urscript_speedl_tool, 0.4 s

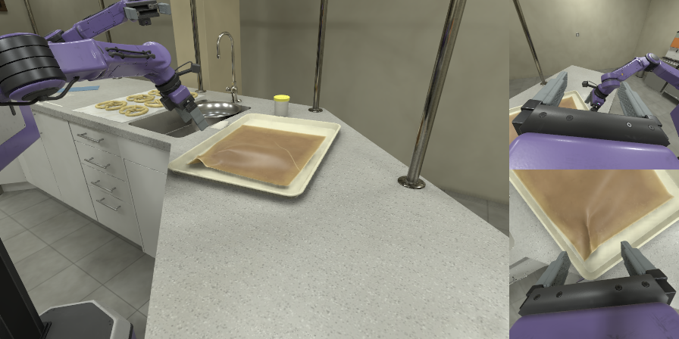R -187 292 896, 38 88 29, 62 -1 -79, 94. L -315 -7 1048, 56 7 -82, -82 12 -56, 94. Camera 465, 0 46 89, 100 1 0

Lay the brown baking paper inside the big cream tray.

speedl(in_tool([0.001, -0.002, -0.002, 0.00, 0.00, 0.00]), a=5) # right
rq_move(0) # right
speedl(in_tool([0.000, 0.000, 0.000, 0.00, 0.00, 0.00]), a=5) # left
rq_move(0) # left
